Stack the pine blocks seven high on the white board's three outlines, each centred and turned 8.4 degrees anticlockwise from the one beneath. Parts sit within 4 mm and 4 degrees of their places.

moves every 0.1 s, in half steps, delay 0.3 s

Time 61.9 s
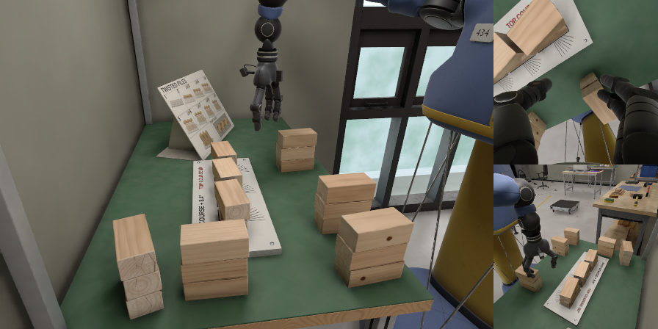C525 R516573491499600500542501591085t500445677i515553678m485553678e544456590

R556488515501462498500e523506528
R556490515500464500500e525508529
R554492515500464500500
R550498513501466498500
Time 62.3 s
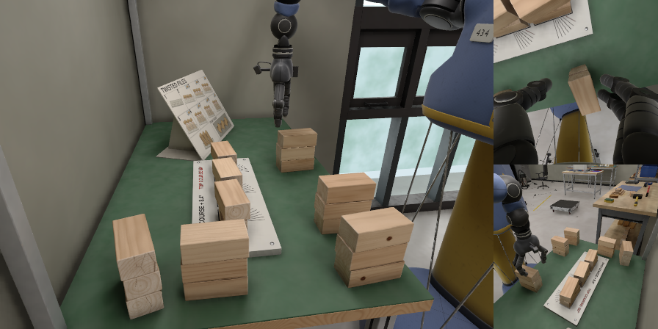C525 R528571495499600500514500599085t500445677i515553678m485553678e549456596

R539508510501474498500
R527518506501482498500
R518522503501490498500
R510520501500494500500
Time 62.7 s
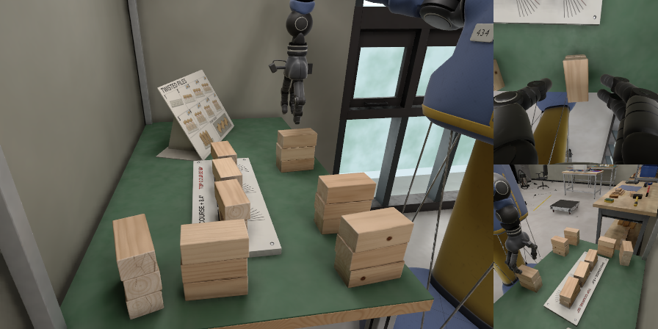C525 R538570498499600499488500599085t500445677i515553678m485553678e553457601

R506512500
hold
hold
R503500499t500501500i500499500m500499500
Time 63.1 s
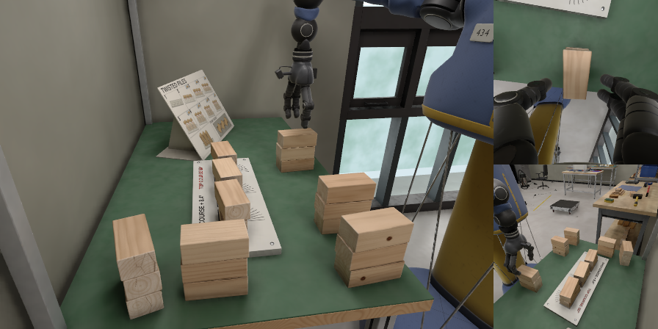C525 R542574499500600500478500598085t500445677i515553678m485553678e553460602

R503510497t500505500i500495500m500495500
R503524497501502498500e495508496
R503534497t500505500i500495500m500495500
R503538499t500505500i500495500m500495500
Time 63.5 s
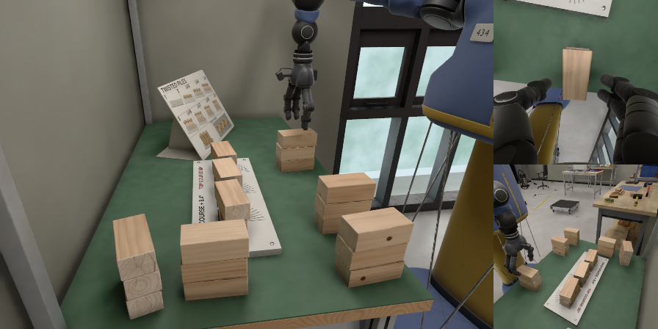C525 R542576500499600500478500598084t500446677i515553678m485553678e553460602

R503536499t500505500i500495500m500495500
R504530499t500505500i500495500m500495500
R503522499t500505500i500495500m500495500
R503514499t500505500i500495500m500495500
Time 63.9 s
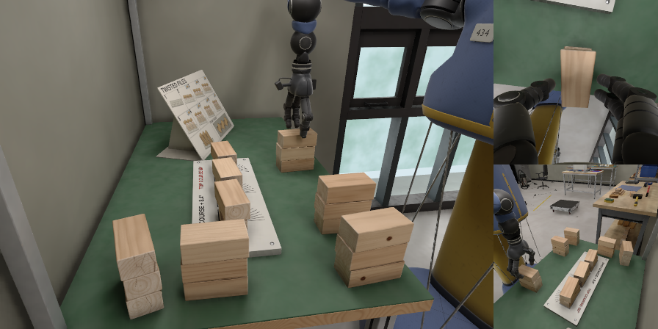C525 R542582499501600500479500598073t500452677i515547678m485547678e550462600

R503506499t500505500i500495500m500495500
R503502499t500505500i500495500m500495500
Rt500501500i500499500m500501500
Rt500505499i500496499m500496499
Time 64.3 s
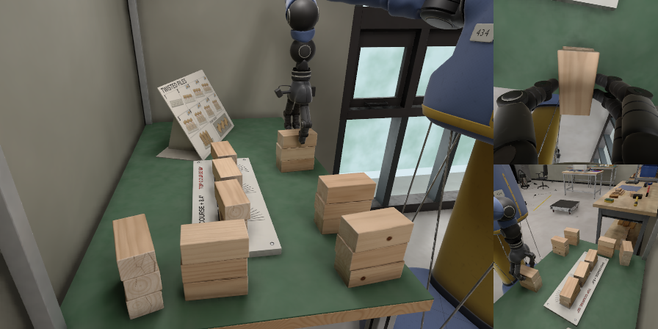C525 R542588499501600500479500598060t500458677i515541678m485541678e549465599

Rt500510497i500492498m500492498
Rt500515497i500488498m500488498
R503496499t500514497i500489498
R501482496t500514497i500488498
R497466489501504503500
R489458476501510503500e492472485
R479460460502516501500e478468468
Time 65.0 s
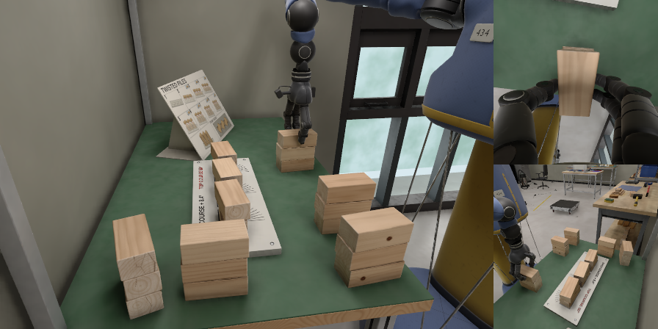C525 R542589499500600500479500598055t500461676i515539678m485539678e549466599

R466470439500526500500e463470443
R457480422500534500500
R451486416500538500500
R451488416500538500500
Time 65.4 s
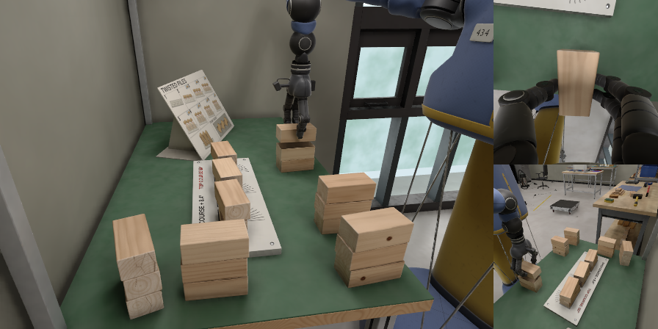C525 R540582495500600500486500599055t500461676i515539678m485539678e546460595

R453488416499536502500e456486419
R453486414499536502500e458488418
R453486414499536502500e463490424
R453488416499538502500e466496427
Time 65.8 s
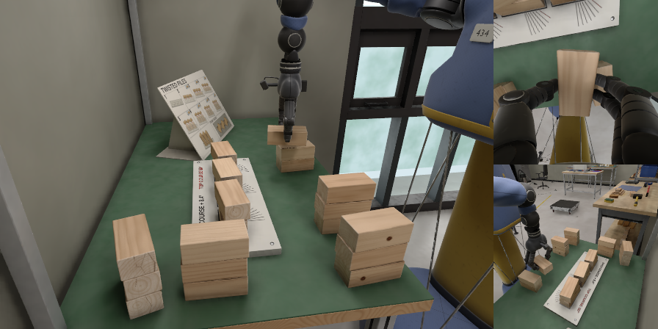C525 R530579478500600501512499599055t500461676i515538678m485539678e535455577

R451488416499538502500e469498425
R451486414499536502500e471500426
R453488416499536502500e473502425
R453486414499538502500e476502423
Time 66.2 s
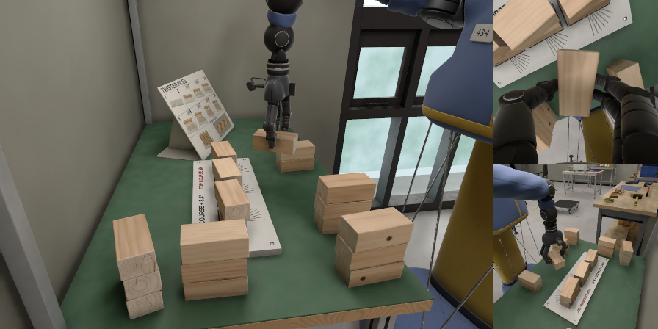C525 R519577460500600501538499592055t500461676i515538678m485539678e526452559

R453488416499538502500e478504422
R453488416499536502500e481506427
R453486414499536502500e481510425
R455488417499536502500e484512424
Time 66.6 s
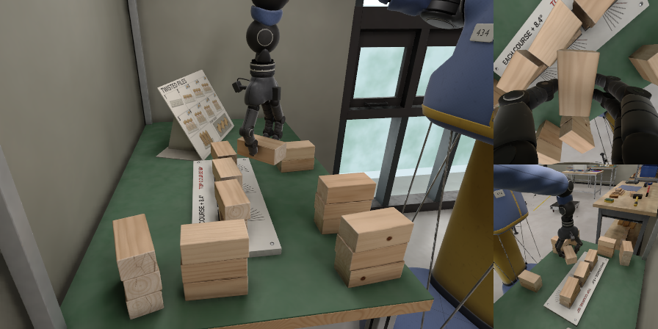C525 R508575442501600501562499578055t500461676i515538678m485539678e520451541

R457492422499534502500e486512429
R464496434499528502500e490514438
R473504452499522502500e491516453
R482512469499514502500
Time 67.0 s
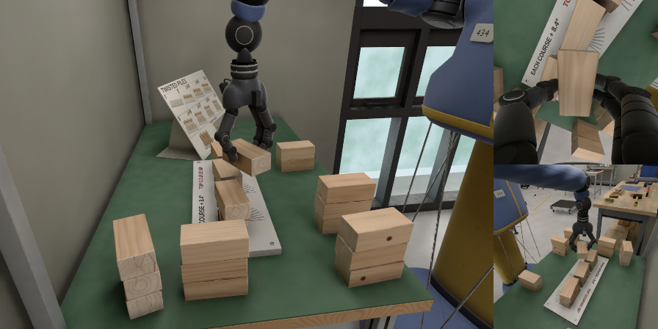C525 R497573424501600501581499558055t500461676i515538678m485539678e516452524

R493514483499508502500
R499512489
R500506494
R501500498499500502500
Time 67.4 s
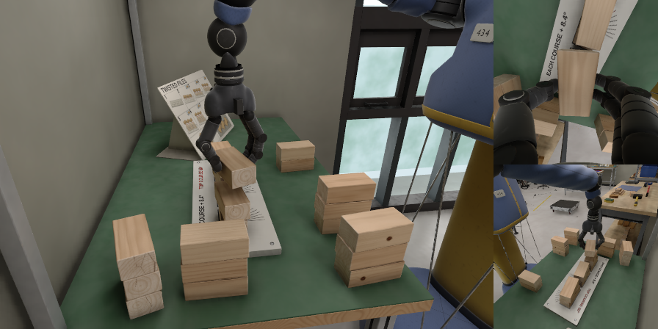C525 R491574414501600501590498544055t500461676i515538678m485539678e514455513

hold
hold
R503508499497502501500
R503520497496504501500
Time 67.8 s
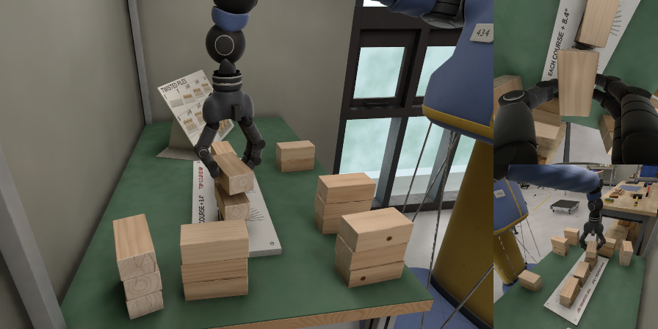C525 R490577412501600501590499543055t500461676i515538678m485539678e514456511

R503528499496504501500
R503526499
R504520499
R504510499
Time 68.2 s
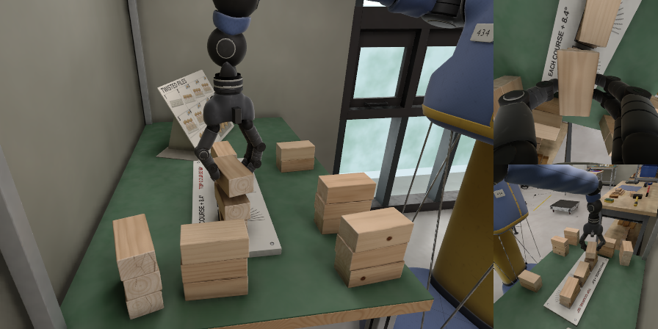C525 R490579412500600499591500541055t500461676i515538678m485539678e513458513

R503500499
hold
hold
hold
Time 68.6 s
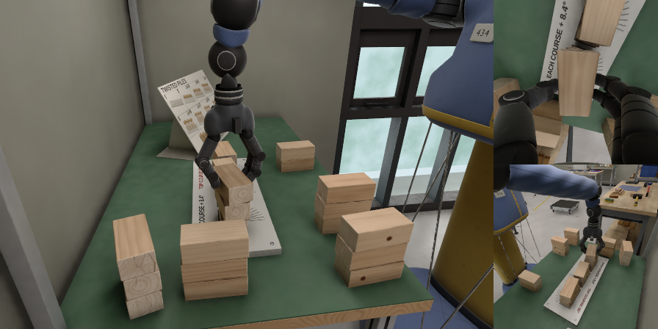C525 R490584412500600498591501540055t500461676i515538678m485539678e512462513

Rt500510498i500491499m500492499
Rt500504500i500497500m500497500
R503496499t500499500i500501500m500501500
Rt500498500i500502500m500502500
Rt500497500i500503500m500503500
Rt500496500i500504500m500504500
Rt500488500i500511500m500511500
Rt500488500i500511500m500511500
hold
R502486501502500501500
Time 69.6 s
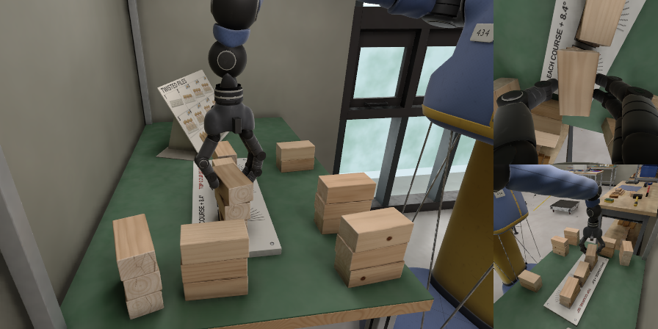C525 R490584412500600498591501540062t500457677i515542678m485542678e512462513

R504466501504498499500i500502500
R510448507504494499500
R517440520502490501500e512452514
R525446541500482500500e522430532
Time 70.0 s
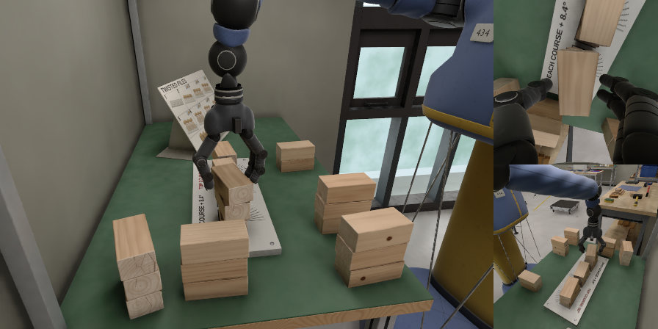C525 R490583412500600498591501540084t500446677i515552678m485553678e513461513

R537458562500474500500e523436553
R545474577501466498500
R552488583501462498500
R551502585501462498500
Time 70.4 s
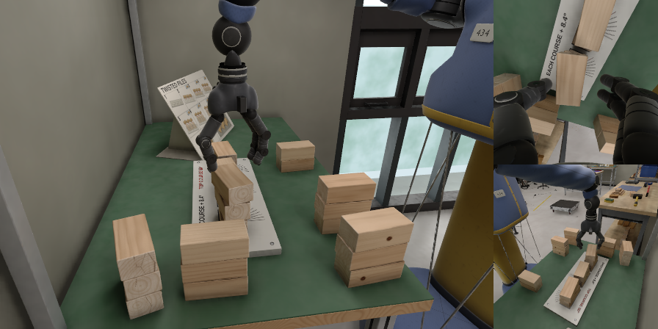C525 R493572417500600500588500548085t500446677i515553678m485553678e516450517

R552506583501462498500
R554510584501462498500e521500580
R554512584503462499500e521510582
R555512586503462499500e521524588
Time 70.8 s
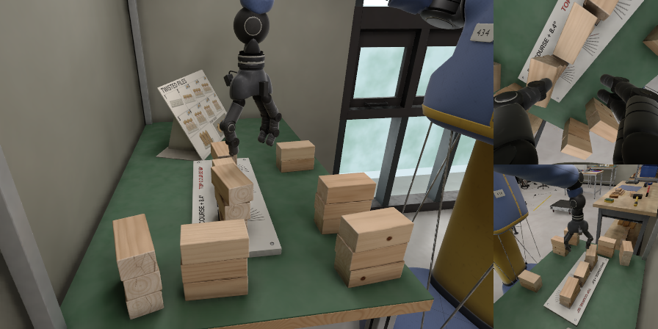C525 R503569434499600500572501569085t500446677i515553678m485553678e520444534

R553514586501462498500e525526589
R553516586501460498500e530518587
R553514586500462500500
R554512584500462500500
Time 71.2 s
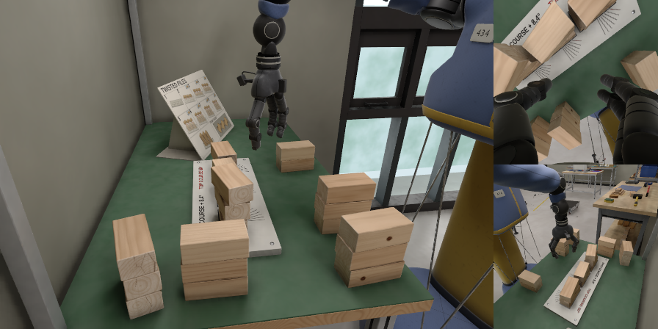C525 R514572452499600500550500587085t500446677i515553678m485553678e525446552

R554514584503462499500
R553514586503462499500e544522581
R551514585503462499500e550522589
R550514580501464498500e553530586
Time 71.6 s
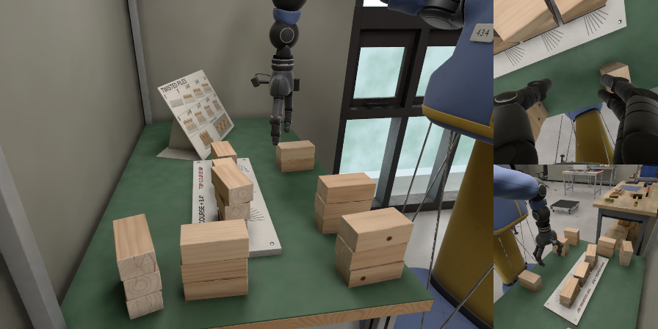C525 R524576469499600499527501596085t500446677i515553678m485553678e532450571

R545516570500468500500e550536574
R535520555502474501500e539532562
R526522537502482501500e526528539
R516522522503490499500e514522523
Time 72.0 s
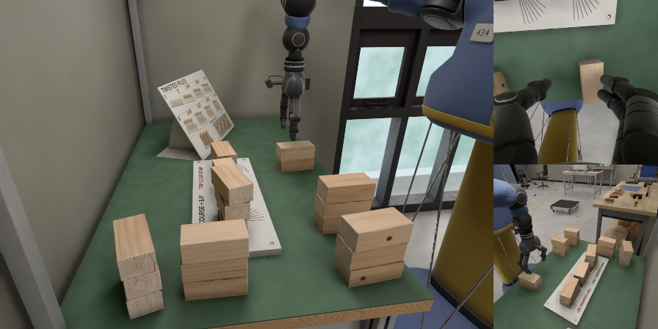C525 R536580489500600499495501600085t500446677i515553678m485553678e543455589

R509518511501494498500e510516516
R505512504
hold
hold
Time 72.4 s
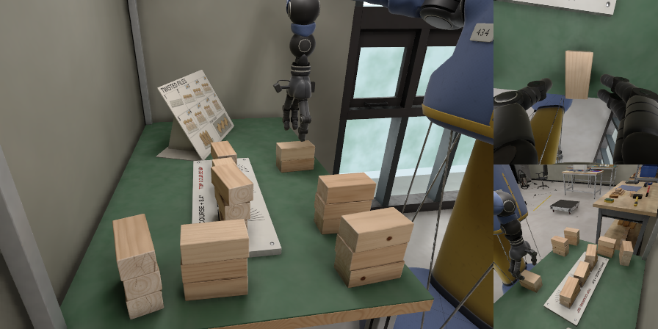C525 R541585498500600500481500598085t500446677i515553678m485553678e548460597

hold
R502510501t500505500i500495500m500495500
R502524501501502503500
R503536499t500505500i500495500m500495500
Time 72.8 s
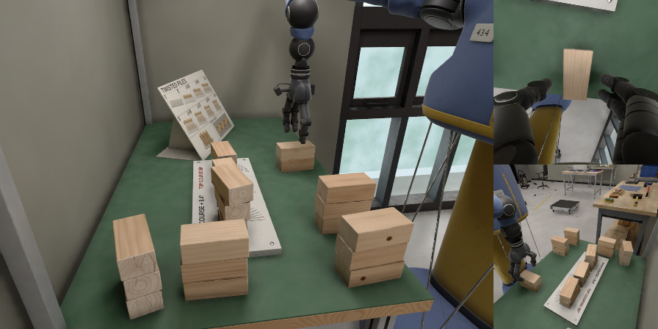C525 R542587499500600500480500598085t500446677i515553678m485553678e549461598

R503538497t500505500i500495500m500495500e493538502
R503536499500500500500t500505500i500495500m500495500e498550508
R502530501t500505500i500495500m500495500e502542513
R503522499t500505500i500495500m500495500e501524504
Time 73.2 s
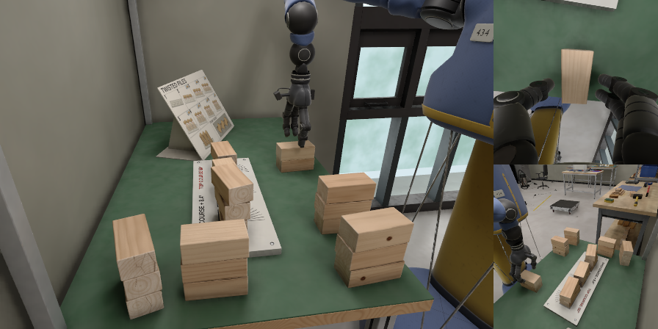C525 R541591499499600500481500598076t500450677i515549678m485549678e547463597

R504514499t500505500i500495500m500495500
R503506499t500505500i500495500m500495500
R503500499t500505500i500495500m500495500
Rt500501500i500494500m500499500
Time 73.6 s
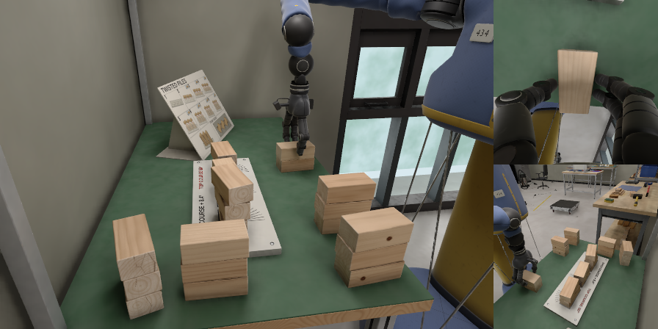C525 R541599499500600500481500598064t500456677i515543678m485543678e545471597

R503498499t500503499i500497499m500497499
Rt500509498i500494498m500493499
Rt500515497i500490498m500490498
R503496499t500515497m500489498
R499482496500502500500i500489498m500489498
R496464492500504500500i500488498
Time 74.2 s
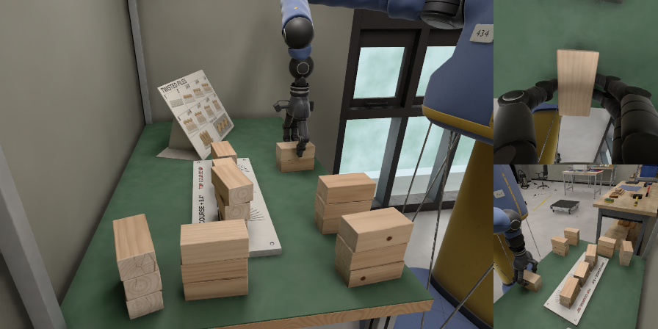C525 R542600499500600500481500598056t500460677i515539678m485539678e545471597

R484452483500510500500
R475452471500518500500
R462458461500528500500
R452464452500534500500e473472458
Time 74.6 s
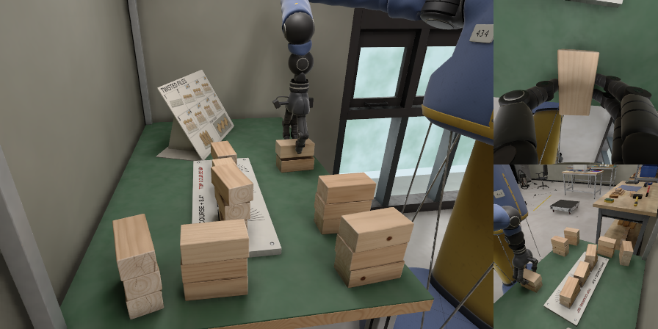C525 R541595498500600500483500599055t500461677i515538678m485539678e546470597

R449468449500536500500e471472453
R449470449500536500500e471480451
R450470451500536500500e474482454
R451470449499534502500
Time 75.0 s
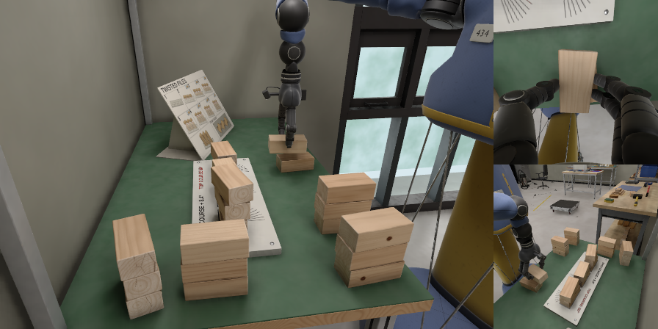C525 R532588490500600500504500600055t500461677i515538678m485539678e542464590

R449470449499534502500
R449470449499536502500
R449470449500536500500
R451472449500536500500
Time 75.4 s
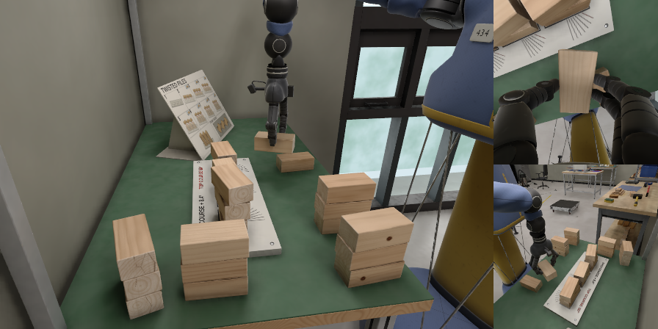C525 R520582479500600500530500595055t500461677i515538678m485539678e535459580

R449470449499536502500e479484447
R449470449501536503500
R449470449501536503500
R451472449499536502500e483490455
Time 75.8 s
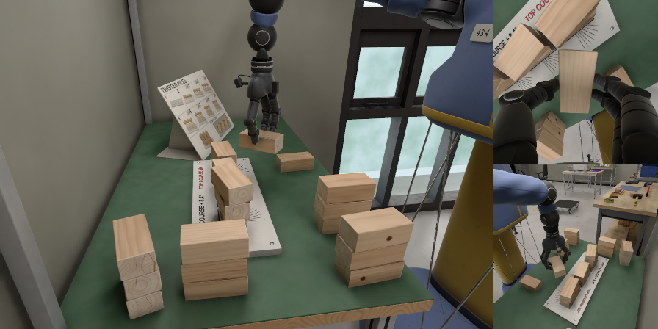C525 R509576468501600500554500584055t500461677i515538678m485539678e530456570

R451470449499536502500e486468443
R450470451499534502500e489460440
R454474452499532502500
R461482458500528500500
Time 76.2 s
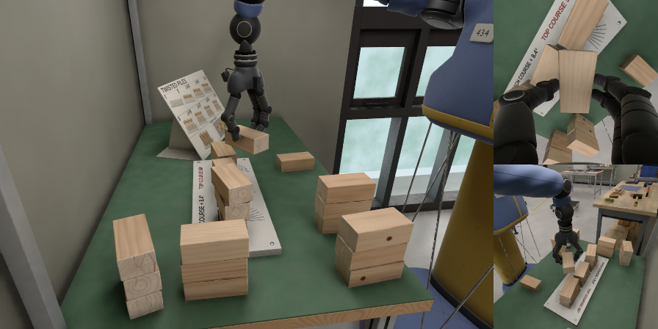C525 R499572459500600500572500569055t500461677i515538678m485539678e525452558

R468494469499522502500
R479506479499516502500
R490510486499510502500
R497506491
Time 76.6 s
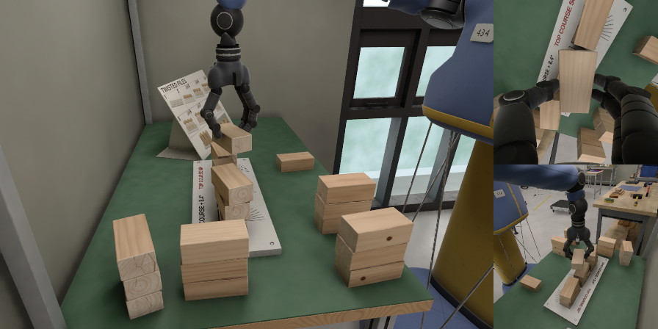C525 R488567449501600500588499548055t500461677i515538678m485539678e523447546

R499502496
R501500498500502500500
hold
hold
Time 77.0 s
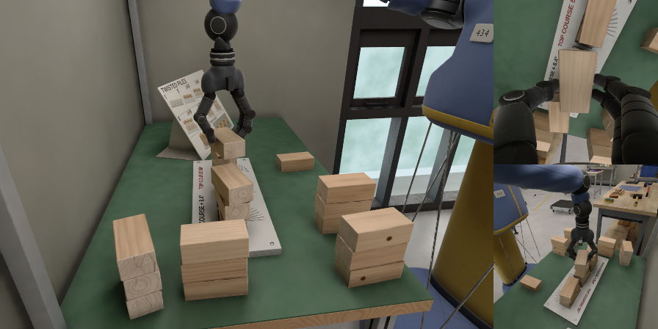C525 R485569446500600500590500543055t500461677i515538678m485539678e521449543

R504510499
R506526500500502500500
R504538501
R502536501e492522491
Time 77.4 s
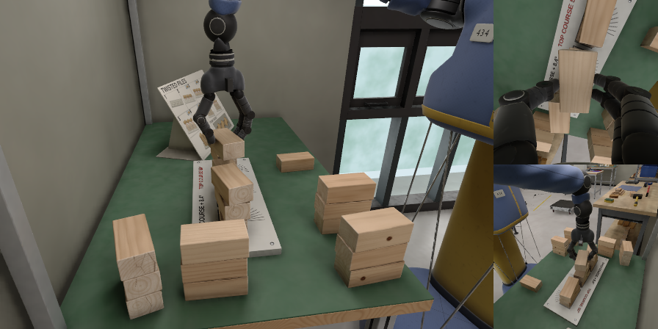C525 R485570446500600500591500542055t500461677i515538678m485539678e521449543

R503532499
R505524497
R504514499
R503506499
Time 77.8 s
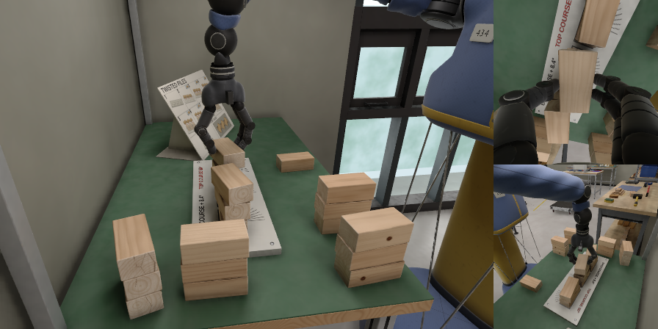C525 R485578446501600500591499541055t500461677i515538678m485539678e519453542

hold
R503498499
hold
hold
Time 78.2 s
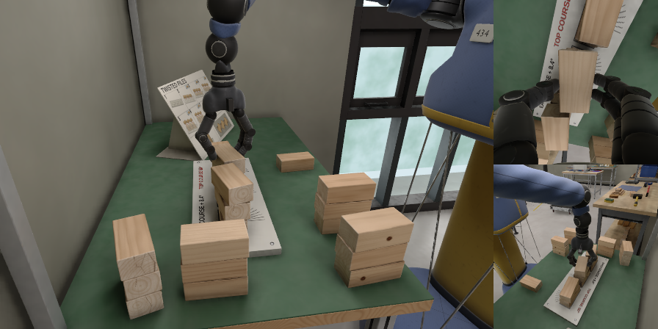C525 R485582446500600500591500541055t500461677i515538678m485539678e519456541

Rt500507498i500494499m500494499
Rt500499500i500499500m500499500
Rt500499500i500502500m500502500
Rt500498500i500503500m500503500
Rt500497500i500504500m500504500
R503496499t500492500i500507500m500508500
Rt500487500i500512500m500512500
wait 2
R504484499
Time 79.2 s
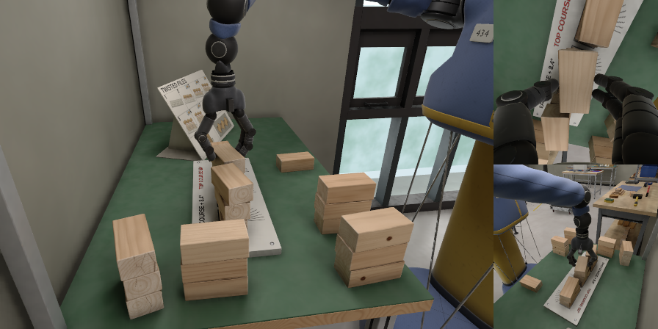C525 R485582446500600500591500541065t500456677i515543678m485544678e519456542

R506466502501498503500
R514452510501492503500
R523446520502486501500
R536454532500476500500e520472538
